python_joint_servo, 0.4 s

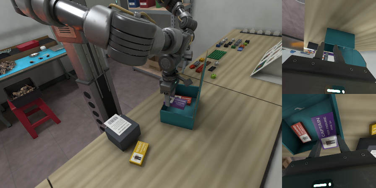R joints 75 8 -107 92 -71 -15 -5, 448 -64 119, 0 0 -100, -3 -100 0, 51. L joints 46 54 -81 105 -37 4 38, 412 194 124, 5 -70 -71, 100 7 0, 29. Torso joints 885. Base. Camera 633 -569 596, -44 65 -62, 87 48 -12
right.servo_j([1.307, 0.138, -1.871, 1.598, -1.244, -0.270, -0.085])
right.gripper.move(0.051)
left.servo_j([0.796, 0.947, -1.415, 1.826, -0.642, 0.063, 0.670])
left.gripper.move(0.029)
torso.move(0.885)
base.move(0.000, 0.000, 0.000)

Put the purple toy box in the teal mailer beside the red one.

right.servo_j([1.302, -0.021, -1.872, 1.475, -1.254, -0.241, -0.159])
right.gripper.move(0.047)
left.servo_j([0.797, 0.946, -1.415, 1.828, -0.643, 0.060, 0.672])
